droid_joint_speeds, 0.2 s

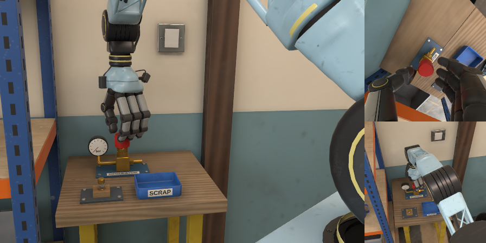R joints 2 42 -14 86 12 54 157, 801 -122 127, 0 0 -100, -100 -7 0, 56, tips 0 -40 176, 30 38 178, 0 38 178, -30 38 178. Torso joints 479. Camera -7 376 398, 72 -65 -25, -66 -75 3

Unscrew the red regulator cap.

[-0.04, 0.06, -0.06, 0.03, 0.08, -0.07, 0.24, 0.64, 0.000, 0.000, 0.000, 0.000, 0.000, 0.000, 0.000, 0.000, 0.000, 0.000, 0.000, 0.000, 0.000]
